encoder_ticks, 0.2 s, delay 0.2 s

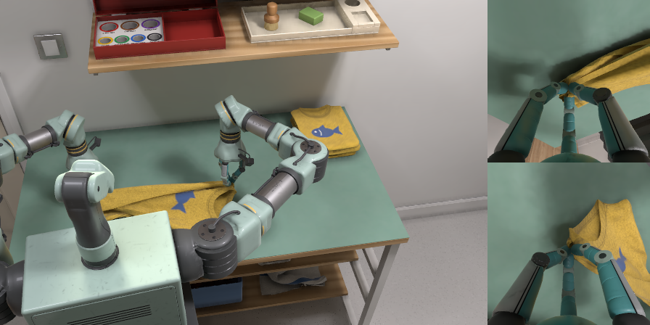R joints 83 57 -84 95 -125 118 94, 468 -351 878, -16 5 -99, 10 99 4, 0, tips 0 -4 147, 10 7 147, -6 3 145. L joints 90 15 -102 67 -108 95 -72, 574 69 840, -9 -5 -99, -8 -99 6, 4, tips 0 8 147, 6 -5 147, -12 -6 144. Torso joints 314. Base. Camera -563 -117 1993, 69 -19 -70, -25 -97 1
2994,2698,1089,3126,621,3387,3112,0,0,-4,147,10,7,147,-6,3,145,3069,2213,884,2815,817,3130,1225,4,0,8,147,6,-5,147,-12,-6,144,314,0,0,2048

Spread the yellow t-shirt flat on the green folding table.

2991,2679,1085,3084,618,3379,3094,33,0,23,128,-22,-13,120,21,-12,122,3047,2187,879,2744,819,3117,1188,25,0,-17,130,-26,15,119,14,8,125,314,0,0,2048
